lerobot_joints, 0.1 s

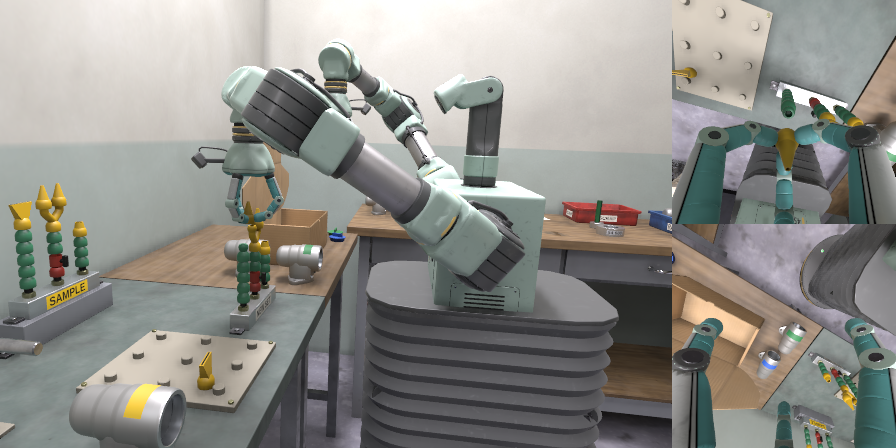R joints 149 47 -106 95 -109 151 79, 358 -284 334, 0 0 -100, 0 100 0, 142, tips 0 -82 147, 71 41 147, -71 41 147. L joints 126 25 -99 93 -97 118 -16, 458 104 212, 0 0 -100, 74 -68 -1, 20, tips 0 21 132, 14 -8 132, -14 -8 132. Torso joints 247. Base. Camera 170 951 384, 14 -97 -19, -99 -15 3
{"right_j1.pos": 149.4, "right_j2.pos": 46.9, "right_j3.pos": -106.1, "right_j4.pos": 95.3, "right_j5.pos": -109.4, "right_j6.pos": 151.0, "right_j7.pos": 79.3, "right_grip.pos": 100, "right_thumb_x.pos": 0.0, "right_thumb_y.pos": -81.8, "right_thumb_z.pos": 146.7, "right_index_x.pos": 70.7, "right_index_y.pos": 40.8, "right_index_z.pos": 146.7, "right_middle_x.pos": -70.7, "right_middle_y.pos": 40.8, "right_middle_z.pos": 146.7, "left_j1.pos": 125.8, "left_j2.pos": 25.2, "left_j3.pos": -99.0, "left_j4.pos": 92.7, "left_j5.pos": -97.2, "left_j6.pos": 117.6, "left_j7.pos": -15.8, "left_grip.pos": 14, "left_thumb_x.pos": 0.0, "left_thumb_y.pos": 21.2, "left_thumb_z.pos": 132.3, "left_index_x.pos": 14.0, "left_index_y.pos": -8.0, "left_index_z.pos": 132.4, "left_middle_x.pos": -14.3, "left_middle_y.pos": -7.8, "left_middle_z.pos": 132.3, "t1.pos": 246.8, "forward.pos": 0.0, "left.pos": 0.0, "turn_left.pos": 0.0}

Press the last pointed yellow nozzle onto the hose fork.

{"right_j1.pos": 149.4, "right_j2.pos": 46.9, "right_j3.pos": -106.1, "right_j4.pos": 95.3, "right_j5.pos": -109.4, "right_j6.pos": 151.0, "right_j7.pos": 79.4, "right_grip.pos": 100, "right_thumb_x.pos": 0.0, "right_thumb_y.pos": -81.8, "right_thumb_z.pos": 146.7, "right_index_x.pos": 70.7, "right_index_y.pos": 40.8, "right_index_z.pos": 146.8, "right_middle_x.pos": -70.7, "right_middle_y.pos": 40.8, "right_middle_z.pos": 146.8, "left_j1.pos": 125.2, "left_j2.pos": 18.2, "left_j3.pos": -97.8, "left_j4.pos": 86.5, "left_j5.pos": -97.0, "left_j6.pos": 117.6, "left_j7.pos": -8.6, "left_grip.pos": 3, "left_thumb_x.pos": 0.0, "left_thumb_y.pos": 15.0, "left_thumb_z.pos": 129.0, "left_index_x.pos": 5.8, "left_index_y.pos": -3.0, "left_index_z.pos": 127.3, "left_middle_x.pos": -5.4, "left_middle_y.pos": -3.6, "left_middle_z.pos": 127.1, "t1.pos": 246.7, "forward.pos": 0.0, "left.pos": 0.0, "turn_left.pos": 0.0}
